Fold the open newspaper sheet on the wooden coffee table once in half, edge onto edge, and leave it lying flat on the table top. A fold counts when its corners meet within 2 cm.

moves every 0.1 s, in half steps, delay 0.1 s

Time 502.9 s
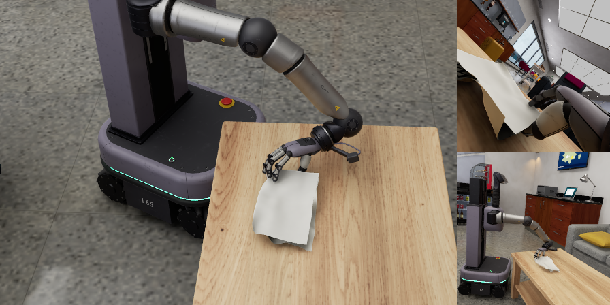C542 R515816573454581464420444479037t516518604i517563606m504571605r489579604e502746617

Rr500499500
hold
R498500500502500498500
R498502500504498496500
R496502500506498494500
R496502500506498494500
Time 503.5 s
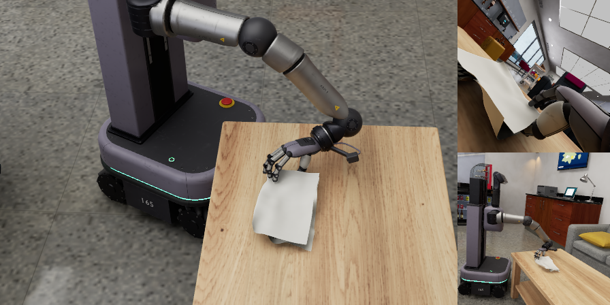C542 R515816573455582465419446478036t516518604i517563606m504571605r489578604e502744616

R496502500506498494500t498498501
R498502500506498494500
R498502500t497497501
R498502500504500498500t497495500
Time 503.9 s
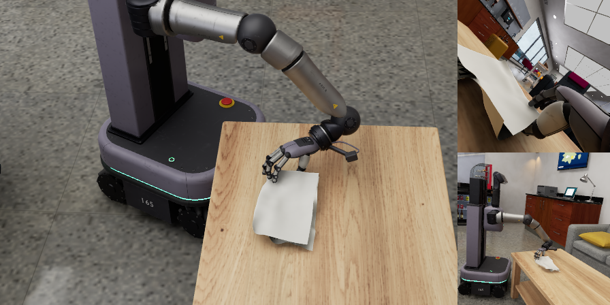C542 R515816573458585467417449475035t516519605i517563606m504570605r489578604e501742615

Rt496494500
Rt496495500
Rt497496500
hold
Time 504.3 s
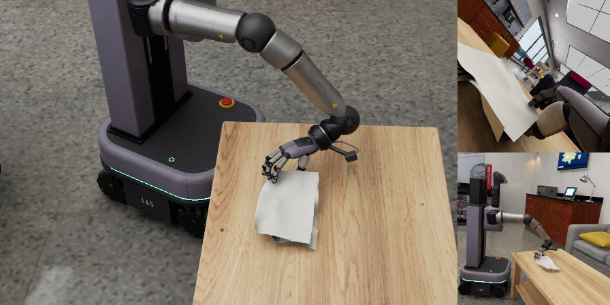C542 R515816573458585468417450475035t514519604i517563606m504570605r489578604e501741615

Rt500497500
Rt501498501
Rm500497501r500496500
hold
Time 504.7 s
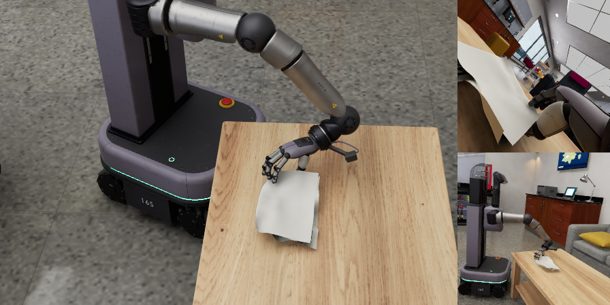C542 R515816573458585469417450474034t515519604i517563606m504570605r489577604e501741615

Rt500497500m500497500
Rt500495500r500497500
hold
Rt500497501
Rt500497501
Rt500496501r500499499
Rt499494501
Rt499493500
